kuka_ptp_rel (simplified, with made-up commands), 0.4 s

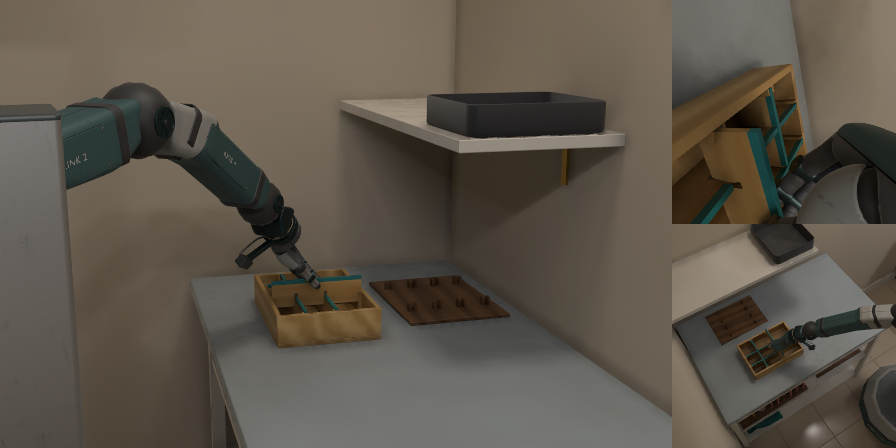R joints 46 72 52 6 -53, 603 -597 884, -9 -61 -79, 99 -12 -2, 0, tips 15 39 125, 23 54 125, 7 54 125. Torso joints 673. Base. Camera -867 -62 1350, 91 -36 -22, -37 -93 0

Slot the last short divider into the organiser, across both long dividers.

PTP_REL {A1 -0.03, A2 2.99, A3 -1.88, A4 -1.12, A5 0.02}
